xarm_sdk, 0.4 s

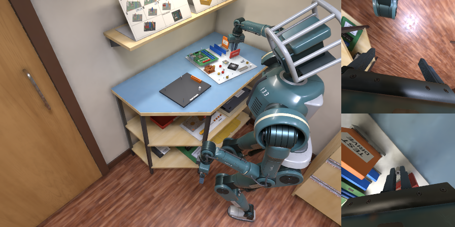R 281 -731 842, 0 0 -100, -93 -36 0, 12. L 290 229 670, 0 0 -100, 0 100 0, 110. Base. Camera 274 792 1697, 22 -65 -73, -95 -31 -2
right.set_servo_cartesian([280.7, -731.1, 842.3, 179.8, -0.1, -68.8])
right.set_gripper_position(90)
left.set_servo_cartesian([290.1, 229.1, 669.6, 180.0, 0.0, 180.0])
left.set_gripper_position(850)
base.move(0.0, 0.0, 0.0)

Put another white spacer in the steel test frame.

right.set_servo_cartesian([324.7, -666.3, 878.6, 179.9, 0.3, -75.3])
right.set_gripper_position(51)
